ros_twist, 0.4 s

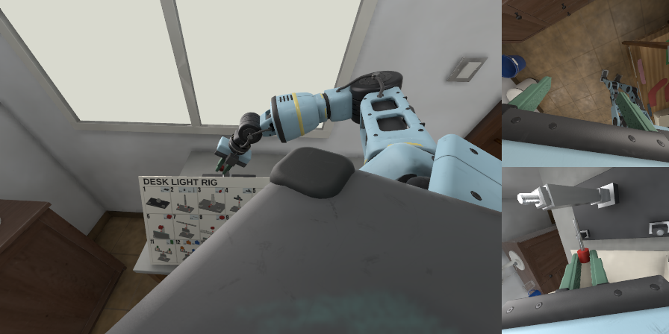R 471 -347 986, 42 30 -86, -66 -55 -51, 16. L 347 478 1215, 0 0 -100, 0 -100 0, 110. Base. Head -49 43. Camera 79 -62 1439, 48 -55 -68, -75 -66 0

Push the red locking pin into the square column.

right_twist: {linear: {x: -0.001, y: 0.000, z: -0.175}, angular: {x: 0.00, y: 0.00, z: 0.00}}
right_gripper: {position: 0.000}
left_twist: {linear: {x: 0.000, y: 0.000, z: 0.000}, angular: {x: 0.00, y: 0.00, z: 0.00}}
left_gripper: {position: 0.110}
cmd_vel: {linear: {x: 0.000, y: 0.000}, angular: {z: 0.000}}
head: {pan: 0.00, tilt: 0.00}
